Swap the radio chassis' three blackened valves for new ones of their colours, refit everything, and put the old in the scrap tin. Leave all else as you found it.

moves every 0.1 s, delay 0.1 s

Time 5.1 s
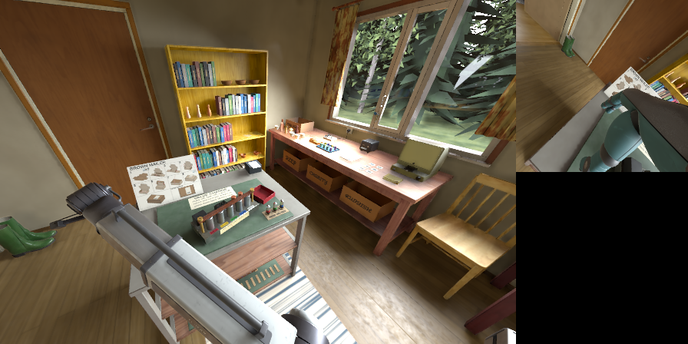C531 R368623359500600500437500578087t515496622i524599621m506599623r491531578l481532571e410584329

R514510512t500511500i500489501m500489500
R507505507t500510500i500489501m500489500
Rt500508500i500490500m500489500
Rt500506500i500489500m500489500
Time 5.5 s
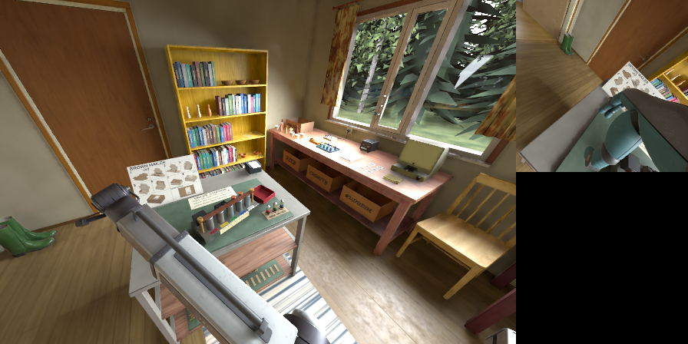C531 R375628364500600500437500578061t515509622i524585623m506585623r491531578l481532571e416588333

Rt500505500i500496500m500495500
Rt500506500i500496500m500495500
Rt500504500i500499500m500499500
Rt500506498i499493499m500493498r500499498l501500499
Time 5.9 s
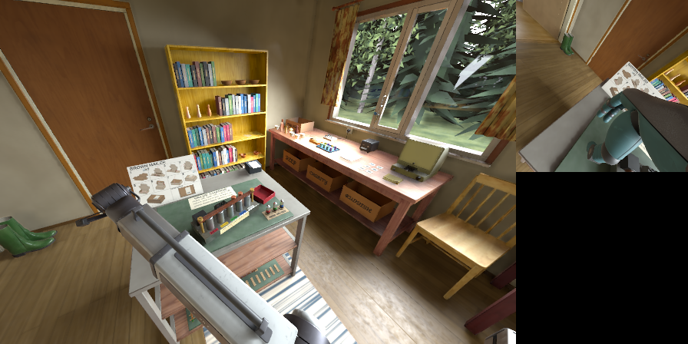C531 R375627364500600500437500578044t515517622i524576623m506576623r491531578l481532571e416588333

R500502502t500497500i500499500m500499500r500500499l501500500
Rt500499500i500499500r499500500
Rt500499500i500502500r500500501
Rt501517496i499493499m500493498r500499498l501500498
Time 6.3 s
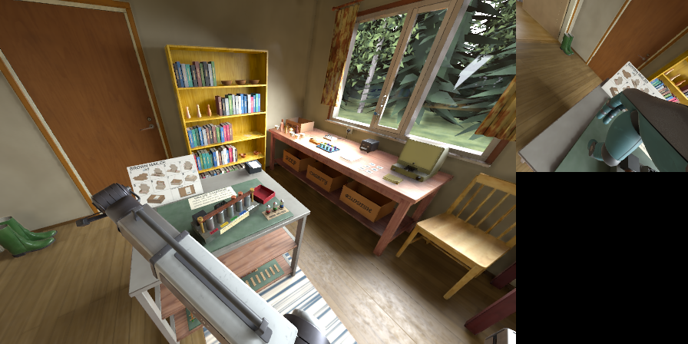C531 R375628364500600500437500578040t515518622i524573623m506573623r491531578l482532570e416588334

Rt500501500i500500501m500501500r501500500l501500500
R503502503t500502500i501500500m500499500r500500499
R508504507t499494502i501504500m500504501r500501501
R517508513500503500500
